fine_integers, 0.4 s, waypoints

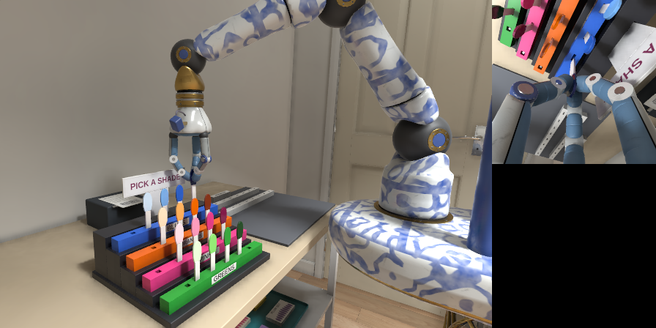R 478 281 179, -5 1 -100, 100 -6 -5, 0, tips 0 -9 146, 6 4 145, -5 4 145. Base. Camera 28 758 325, 53 -83 -18, -84 -55 3
47764,28142,17939,-22578,-21279,400,0,0,-903,14603,594,402,14465,-549,393,14482,0,0,0

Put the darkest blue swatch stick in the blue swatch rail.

47726,28193,16872,-22574,-21283,407,946,0,1109,13304,-706,-999,13365,851,-1208,13282,-8,-2,0
